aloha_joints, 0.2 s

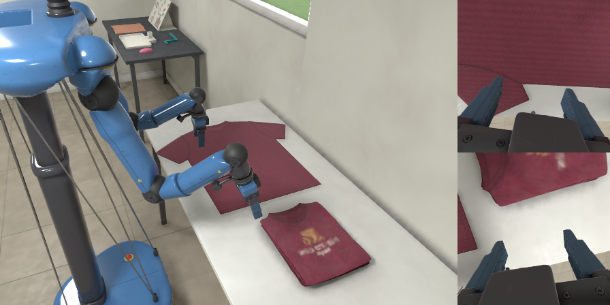R joints 34 16 113 7 -115 -27, 475 -458 214, 27 -6 -96, -8 -100 4, 84. L joints -11 14 100 0 -115 3, 503 135 126, 0 0 -100, -14 -99 0, 87. Torso joints 727. Base. Camera 20 -1251 1050, 35 75 -56, 91 -41 2
[-0.188, 0.253, 1.753, 0.002, -2.005, 0.052, 0.93, 0.601, 0.287, 1.980, 0.117, -2.004, -0.463, 0.89, 0.727, 0.000, 0.000, 0.000]

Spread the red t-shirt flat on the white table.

[-0.170, 0.226, 1.780, 0.002, -2.005, -0.027, 0.87, 0.570, 0.266, 1.972, 0.117, -2.009, -0.547, 0.86, 0.727, 0.000, 0.000, 0.000]
